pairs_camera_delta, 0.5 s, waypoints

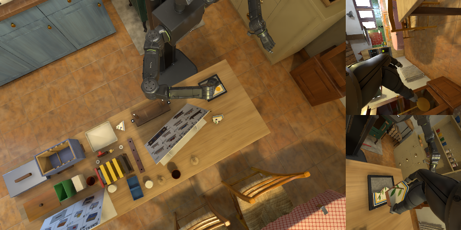R 232 -172 1199, 21 25 95, 34 -93 17, 47, tips 13 -2 105, 13 79 106, 5 38 52, -9 36 47, -18 35 43. L 654 -463 1313, 76 0 65, -14 -98 17, 54, tips 12 7 104, 12 -85 105, 5 -36 62, -8 -34 55, -18 -33 50. Base. Camera 2203, 0 -17 -98

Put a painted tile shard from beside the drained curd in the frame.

R: position x=+48 y=-75 z=+99 rotation rx=+0.0 ry=-6.1 rz=-34.3 grip=-15 thumb thumb_x=+1 thumb_y=+20 thumb_z=+1 index index_x=+1 index_y=-20 index_z=+1 middle middle_x=+0 middle_y=+0 middle_z=+0 ring ring_x=+0 ring_y=+0 ring_z=+0 little little_x=+0 little_y=+0 little_z=+0 | L: position x=+1 y=+0 z=+0 grip=-1 thumb thumb_x=+0 thumb_y=+0 thumb_z=+0 index index_x=+0 index_y=+1 index_z=+0 middle middle_x=+0 middle_y=+0 middle_z=+0 ring ring_x=+0 ring_y=+0 ring_z=+0 little little_x=+0 little_y=-1 little_z=-1 | base forward=+0 left=+0 turn_left=+0.0
